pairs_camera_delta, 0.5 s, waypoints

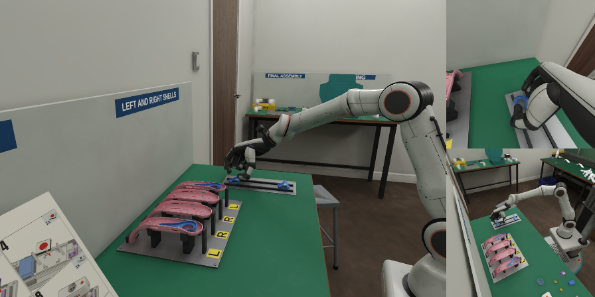R 43 114 1149, -40 92 -3, -61 -24 76, 27, tips 24 33 155, 23 100 157, 9 62 105, -14 57 94, -30 55 84. Base. Camera 476, 1 -96 -29

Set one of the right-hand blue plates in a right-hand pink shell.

position x=-1 y=+22 z=+6 rotation rx=+0.0 ry=-0.3 rz=-0.7 grip=-1 thumb thumb_x=+0 thumb_y=-1 thumb_z=+0 index index_x=+0 index_y=+0 index_z=+0 middle middle_x=+0 middle_y=+0 middle_z=+0 ring ring_x=+0 ring_y=+0 ring_z=+0 little little_x=+0 little_y=+0 little_z=+0 | base forward=+0 left=+0 turn_left=+0.0
